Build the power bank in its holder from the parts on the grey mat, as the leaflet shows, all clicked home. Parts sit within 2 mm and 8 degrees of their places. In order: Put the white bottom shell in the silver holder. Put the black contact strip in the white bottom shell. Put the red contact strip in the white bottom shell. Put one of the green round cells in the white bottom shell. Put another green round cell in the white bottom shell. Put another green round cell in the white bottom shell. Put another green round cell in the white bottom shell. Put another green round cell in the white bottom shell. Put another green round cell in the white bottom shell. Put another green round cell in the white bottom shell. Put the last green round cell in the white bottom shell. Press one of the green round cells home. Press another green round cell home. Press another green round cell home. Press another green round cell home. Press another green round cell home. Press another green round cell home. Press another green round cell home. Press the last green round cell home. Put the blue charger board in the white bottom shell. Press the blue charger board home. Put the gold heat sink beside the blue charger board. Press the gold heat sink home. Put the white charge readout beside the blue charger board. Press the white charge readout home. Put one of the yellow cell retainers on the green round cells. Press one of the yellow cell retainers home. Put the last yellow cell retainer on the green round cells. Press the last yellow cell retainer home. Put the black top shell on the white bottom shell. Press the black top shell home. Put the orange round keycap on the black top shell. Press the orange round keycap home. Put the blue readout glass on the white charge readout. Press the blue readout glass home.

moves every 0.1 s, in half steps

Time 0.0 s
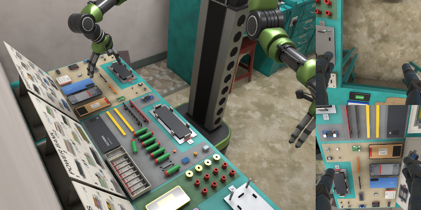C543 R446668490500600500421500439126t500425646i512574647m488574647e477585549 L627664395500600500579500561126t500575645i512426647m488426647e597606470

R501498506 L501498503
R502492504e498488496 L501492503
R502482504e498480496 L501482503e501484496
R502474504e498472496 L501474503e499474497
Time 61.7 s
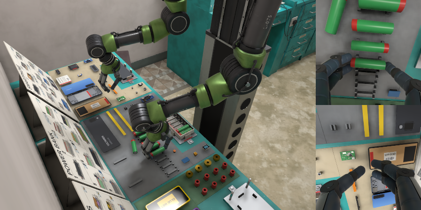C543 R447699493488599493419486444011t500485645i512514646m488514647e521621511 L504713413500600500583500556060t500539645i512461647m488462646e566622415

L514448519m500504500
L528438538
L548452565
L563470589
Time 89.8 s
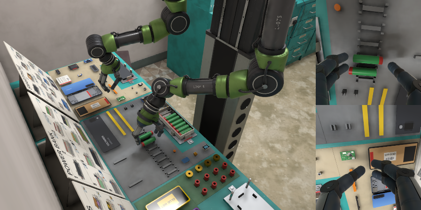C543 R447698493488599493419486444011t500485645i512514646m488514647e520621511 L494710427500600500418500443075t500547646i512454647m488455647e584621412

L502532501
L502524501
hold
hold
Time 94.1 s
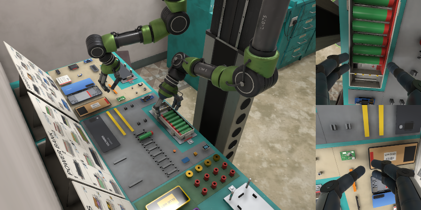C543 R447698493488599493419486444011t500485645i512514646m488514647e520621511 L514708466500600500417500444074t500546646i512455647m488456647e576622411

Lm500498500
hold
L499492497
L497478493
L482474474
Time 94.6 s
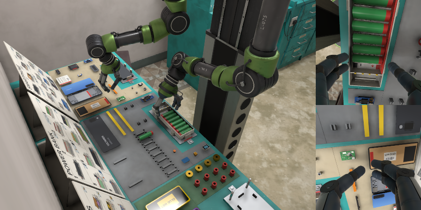C543 R447698493488599493419486444011t500485645i512514646m488514647e520621511 L514707465500600500418500443075t500547646i512454647m488454647e576621410

L457480441
L435490409
L421494391
L415498385
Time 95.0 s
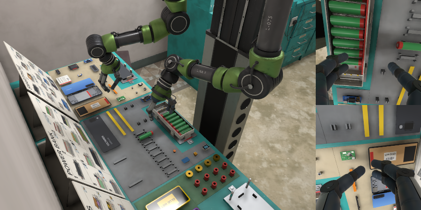C543 R447698493488599493419486444011t500485645i512514646m488514647e520621511 L507704456501600500418501443075t500547646i512454647m488454647e580621409

L415500382499498502500
L425510398
L449524428
L473530458
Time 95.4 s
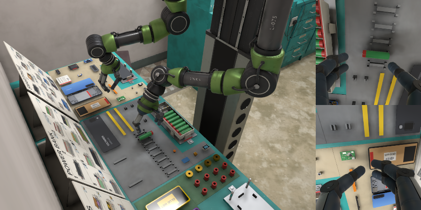C543 R447698493488599493419486444011t500485645i512514646m488514647e520621511 L493706438501600501418501443075t500547646i512454647m488454647e581621412

L487522480
hold
hold
hold
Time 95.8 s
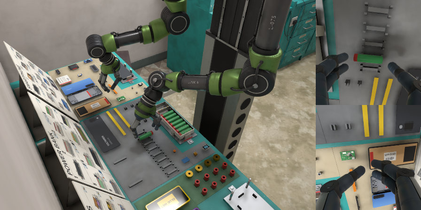C543 R447699493488599493419486444011t500485645i512514646m488514647e520621511 L491709435500600500418500443075t500547646i512454647m488454647e579621413

hold
L502512501
L502522501
L502532501
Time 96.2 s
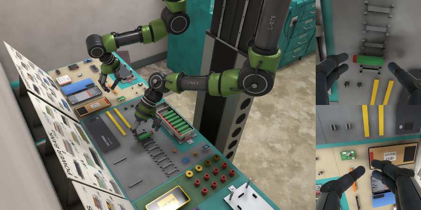C543 R447698493488599493419486444011t500485645i512514646m488514647e520621511 L491710435500600500418500443075t500547646i512454647m488454647e579622413

L502532501
L502524501
hold
hold
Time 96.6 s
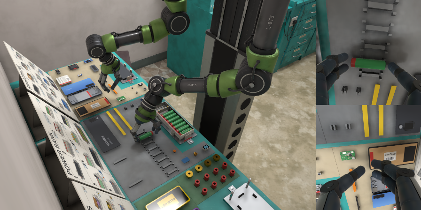C543 R447699493488599493419486444011t500485645i512514646m488514647e520621511 L491715435500600500418500443075t500547646i512454647m488454647e577622414

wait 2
Lt500496500i500504500m500504500
Lt500495500m500505500
Lt500495500i500505500m500505500
Lt500495500i500505500m500505500
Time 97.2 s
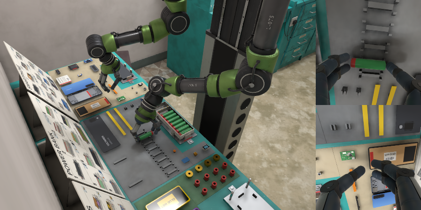C543 R447699493488599493419486444011t500485645i512514646m488514647e520621511 L491715435500600500418500443067t500543646i512458647m488458647e577622414

Lt500495500i500505500m500505500
Lt500495500i500505500m500505500
Lt500500499i500505500m500501500
Lt500497500i500502500m500502500
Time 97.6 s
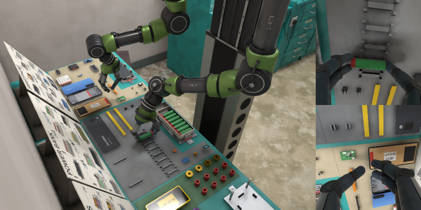C543 R447699493488599493419486444011t500485645i512514646m488514647e520621511 L491715435500600500418500443061t500540645i512462647m488461647e577622414

Lt500494499i500503499m500504499
hold
L502496501i500504499
L502480501m500504500
L503462502500496500500
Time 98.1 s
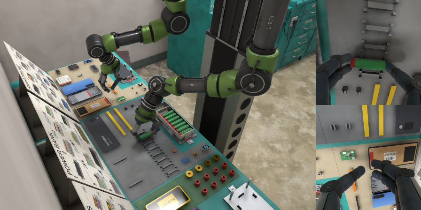C543 R447699493488599493419486444011t500485645i512514646m488514647e520621511 L491714435500600500418500443060t500539645i512461646m488461646e577622414

L508446510500476500500
L513440520500450500500
L520454532500420500500
L523472541500396500500
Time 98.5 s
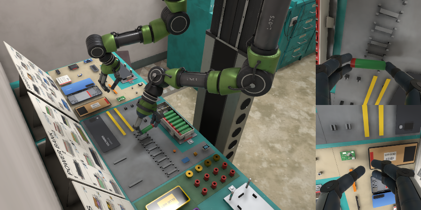C543 R447698493488599493419486444011t500485645i512514646m488514647e520621511 L493706437500600500433500426060t500539645i512461646m488461647e577622414

L526488548500382500500
L528494549498376499500
L530496549498374499500
L530498549498374499500
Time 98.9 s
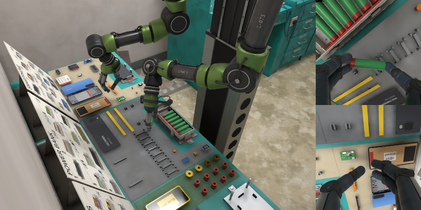C543 R447699493488599493419486444011t500485645i512514646m488514647e520621511 L497704445499600501492501400060t500539645i512461646m488461647e568622419

L531498547503376499500
L531498547506376502500
L531498547511374505500
L533498548513372506500
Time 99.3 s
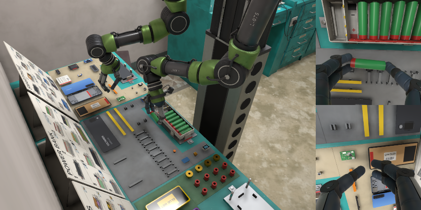C543 R447699493488599493419486444011t500485645i512514646m488514647e520621511 L501704452497600502550503413060t500539645i512461646m488461647e563621422

L533498548509370501500
L531498547503370492500
L531500547500372486500
L530500549498374484500
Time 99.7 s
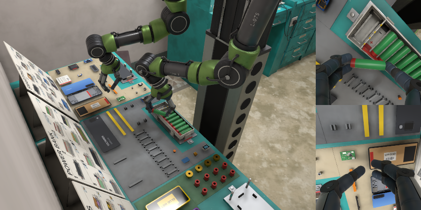C543 R447698493488599493419486444011t500485645i512514646m488514647e520621511 L506704461494600502597506475060t500539645i512461646m488461647e562621422

L529498550499374487500
L530500549501380491500
L527504539503400495500
L523510527502426497500
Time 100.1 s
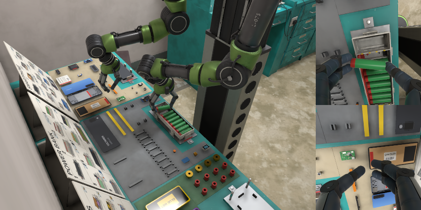C543 R447699493488599493419486444011t500485645i512514646m488514647e520621511 L509704468499600499594501533060t500539645i512461646m488461647e565621421

L513518516503456499500
L507522507503478499500
hold
L502510501
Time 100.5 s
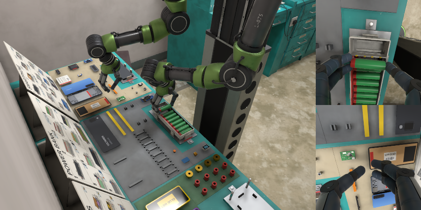C543 R447698493488599493419486444011t500485645i512514646m488514647e520621511 L512707470500600500583500556060t500539645i512461646m488461647e567622420

hold
hold
hold
Rt500499501i500501501m500501500
Rt500491504i500509503m500509503
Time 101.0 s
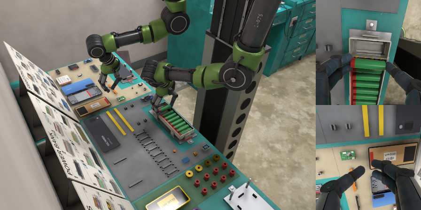C543 R447699493488599493419486444013t500484645i512514647m488514647e520621511 L511708470500600500583500556060t500539645i512461646m488461647e566622420

Rt500472506i500528505m500528505
Rt500457503i500542503m500547503
Rt500452497i500549497m500548497
Rt500466495i500535495m500534495
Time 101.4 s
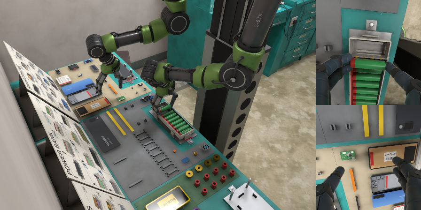C543 R447699493488599493419486444110t500436649i512562650m488563650e520621511 L511708470500600500583500556060t500539645i512461646m488461647e566622420

Rt500482495m500517495
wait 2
Lt500496500i500503500
Lt500499500i500501500m500501500
Lt500501500i500499500m500499500
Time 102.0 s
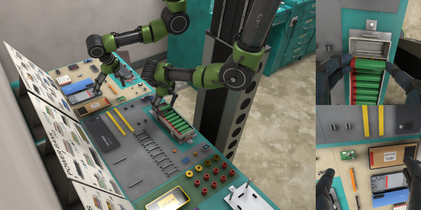C543 R447699493488599493419486444126t500425645i512574647m488574646e520621511 L511708470500600500583500556061t500539645i512461647m488461647e566622420

Lt500502500i500498500m500498500
Lt500503500i500496500m500496500
Lt500504500i500495500m500495500
Li500497500
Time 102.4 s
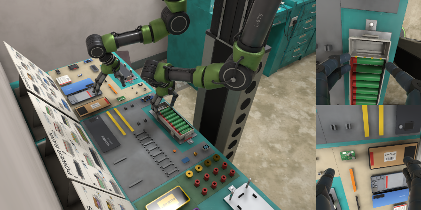C543 R447699493488599493419486444126t500425645i512574647m488574646e520621511 L511708470500600500583500556067t500542645i512457647m488458647e566622420

Lt500503500m500498500
hold
L498492496
L489488491
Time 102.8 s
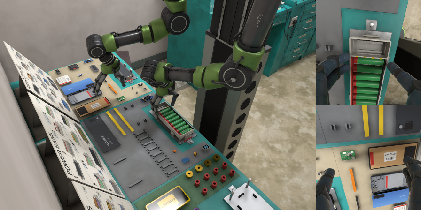C543 R447699493488599493419486444126t500425645i512574647m488574646e520621511 L511707470500600500583500556071t500545645i512456647m488456647e566622420

L469488477
L450492467
L448496463
L456498469
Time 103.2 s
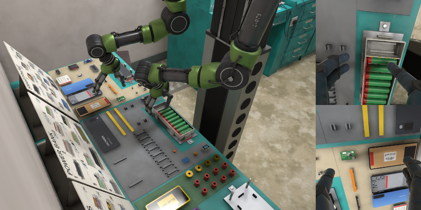C543 R447699493488599493419486444126t500425645i512574647m488574646e520621511 L504706465500600501583500556071t500545645i512456647m488456647e563621421

L474500481
hold
hold
hold
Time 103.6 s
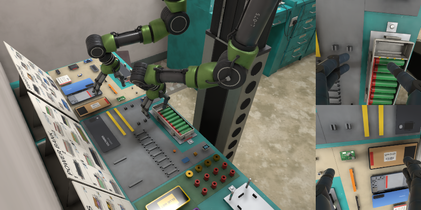C543 R447699493488599493419486444126t500425645i512574647m488574646e520621511 L502706464500600500583500556071t500545645i512456647m488456647e561621421

hold
Rt500509500i500492500m500491500 L500504500
Rt500512500i500488500m500488500 L500508500
Rt500512500i500490499m500489500 L500516500
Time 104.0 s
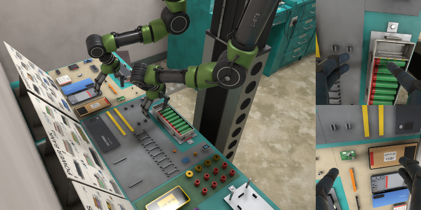C543 R447699493488599493419486444112t500435646i512564647m488564647e520621511 L501707464500600500583500556071t500545645i512456647m488456647e561621421

Rt500511500i500490499m500489500 L503522499
Rt500511500i500489500m500489500 L503528499
Rt500511500i500488500m500489500 L503528499
Rt500511500i500488500m500489500 L504530498t500500501
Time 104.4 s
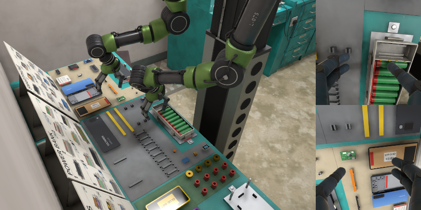C543 R447698493488599493419486444085t500448646i512550647m488551647e520621511 L501709464502600502583498556072t500545644i512456647m488456647e559621422

Rt500511496i500489496m500489496
Rt500511491i500488490m500488491 Lt500500502
Rt500513485i500487485m500487485
Rt500512488i500489488m500489488 Lt500500503
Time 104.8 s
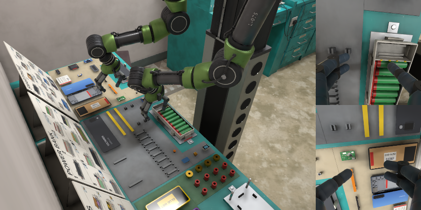C543 R447699493488599493419486444052t500464634i512533634m488533635e520621511 L501709464504600503583495555072t500546644i512456647m488456647e557620422

Rt500511493i500490494m500490493
Rt500502499i500500499m500500499 Lt500499503
Rt500511495i500491497m500491497
Rt500504498i500497499m500497499 L507522500
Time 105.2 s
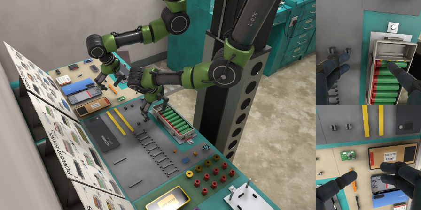C543 R447699493488599493419486444033t500475628i512525630m488526630e520621511 L501709464504600504583494555072t500545645i512456647m488456647e557620422

Rt500510495i500492497m500492497 L507508500
Rt500498502i500500501m500500501 L507492500
L508484496
R502498501 L510480492
